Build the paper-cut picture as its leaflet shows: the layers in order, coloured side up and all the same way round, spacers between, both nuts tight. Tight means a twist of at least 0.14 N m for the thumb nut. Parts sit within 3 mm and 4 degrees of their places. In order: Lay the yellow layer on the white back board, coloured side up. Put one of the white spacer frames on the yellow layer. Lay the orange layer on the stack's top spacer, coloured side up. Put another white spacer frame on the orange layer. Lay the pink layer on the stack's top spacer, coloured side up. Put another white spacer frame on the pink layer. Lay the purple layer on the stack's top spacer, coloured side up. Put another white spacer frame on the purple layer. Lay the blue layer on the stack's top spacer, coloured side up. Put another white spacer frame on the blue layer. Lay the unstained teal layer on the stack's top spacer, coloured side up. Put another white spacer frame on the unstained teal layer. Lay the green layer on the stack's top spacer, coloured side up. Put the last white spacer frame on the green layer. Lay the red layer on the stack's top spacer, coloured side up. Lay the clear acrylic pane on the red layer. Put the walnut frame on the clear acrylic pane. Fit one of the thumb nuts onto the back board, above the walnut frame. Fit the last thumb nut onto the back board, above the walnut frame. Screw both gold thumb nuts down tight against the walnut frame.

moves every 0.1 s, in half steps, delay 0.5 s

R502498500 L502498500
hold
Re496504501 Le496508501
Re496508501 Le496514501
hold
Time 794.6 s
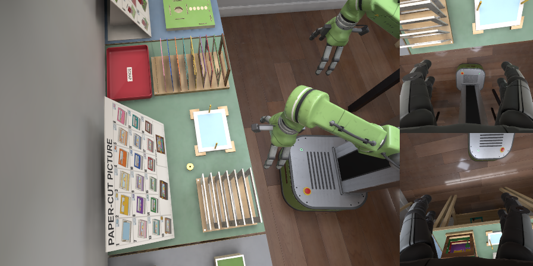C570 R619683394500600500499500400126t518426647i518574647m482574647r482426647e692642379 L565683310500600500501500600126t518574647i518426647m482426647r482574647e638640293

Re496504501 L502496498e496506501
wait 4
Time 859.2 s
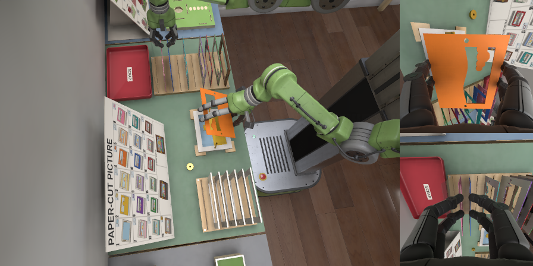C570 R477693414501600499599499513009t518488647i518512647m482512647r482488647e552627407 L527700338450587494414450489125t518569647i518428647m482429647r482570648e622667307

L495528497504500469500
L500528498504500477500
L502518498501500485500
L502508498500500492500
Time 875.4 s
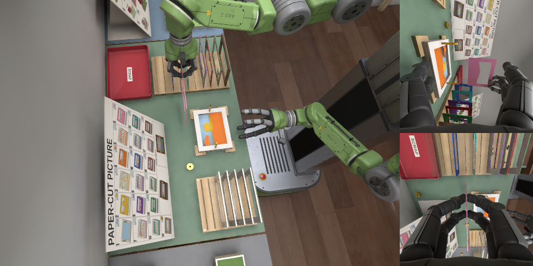C570 R501676370499600500599501512000t518495645i518506645m482506645r482495645e573632389 L550705334401508487492400499126t518580643i518420643m482420643r482580643e642667279

R554500503 L481482538500500502500
R533500502 L479482539500500502500
R516500501 L479482537498500502500
L479482537498500502500
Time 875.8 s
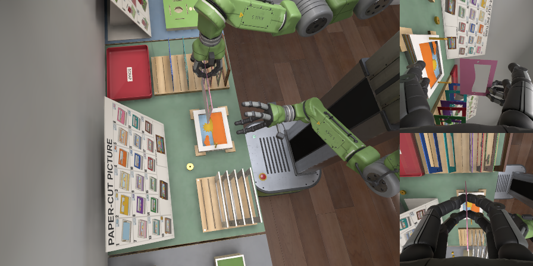C570 R518676370499600500599501513000t518495645i518506645m482506645r482495645e587635391 L547701338401504487496400499126t518584641i518417641m482417642r482583642e641668282

L480484535500500502500
L484484530500500502500
L490488522
Rt500528481i500460468m500460469r500538472 L495492513500502502500
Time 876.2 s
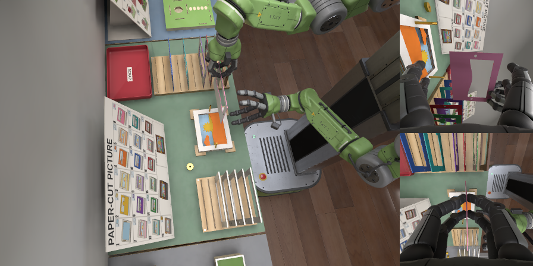C570 R527677370500600500599500513000t518495645i518506645m482506645r482495645e598636394 L542697347401502487498400500126t518582641i518417641m482417642r482583641e637670291

L499496506
hold
hold
hold
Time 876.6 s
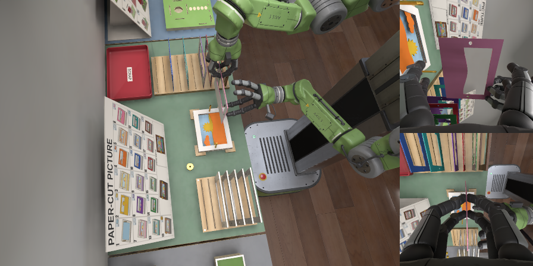C570 R527677371500600500599500513000t518495645i518506645m482506645r482495645e597635394 L538694353401500486500400500126t518582641i518417641m482417642r482583641e635671296

L495498497
L487496496500500502500t500498502i500502502m500504502r500497502
L476496495498500502500t500498501i500503501m500505502
L470496494498500502500t500492504i500512505m500514506r500488505
L473496495t500499500i500503501m500501501r500498501
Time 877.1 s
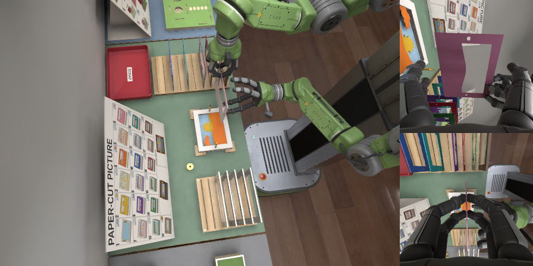C570 R527677371500600500599500513000t518495645i518506645m482506645r482495645e597635394 L537693354401500487500400500126t518582641i518417641m482417642r482583641e634671297

L483496497t500494502i500510504m500509503r500490503
L494498499t500502500i500496499m500495498r500504499
Li500496499
hold
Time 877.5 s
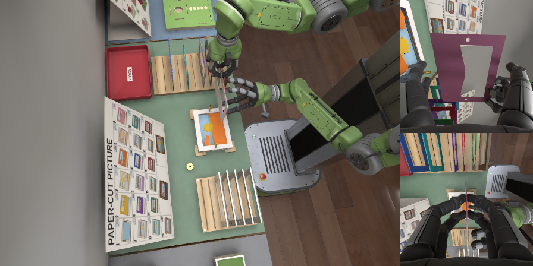C570 R527677371500600500599500513000t518495645i518506645m482506645r482495645e597635394 L532693353401498487502400501126t518579643i518422643m482423644r482578644e633671299

Lt500495502i500507502m500507502r500498501
Lt500491502i500512502m500511502r500491502
Lt500492502r500487502
Lt500493501i500502501m500501501r500492501
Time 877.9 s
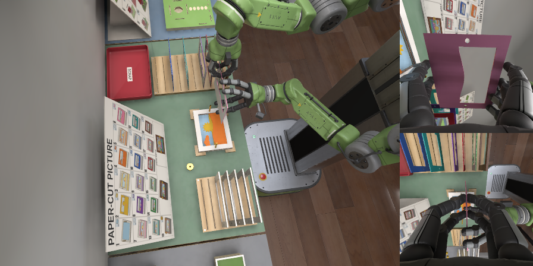C570 R527677371500600500599500513000t518495645i518506645m482506645r482495645e598635394 L529692353401498487502400501126t518578644i518423645m482424645r482577645e633671300

Lt500500501i500508503m500508503r500494503
Lt500494503i500521505m500521505r500484505
Lt500486504i500533505m500533505r500473506
Lt500482505i500531504m500531504r500469506
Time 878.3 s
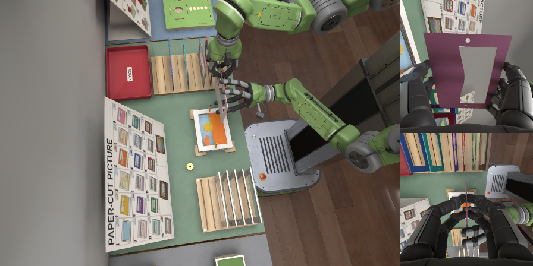C570 R527677371500600500599500513000t518495645i518506645m482506645r482495645e597635394 L529692353401498487502400501126t518572646i518429645m482429645r482572645e633671300

Lr500468506
hold
hold
Rt500515492i500477487m500477487r500521488
Rt500499500i500499500m500499500r500501500
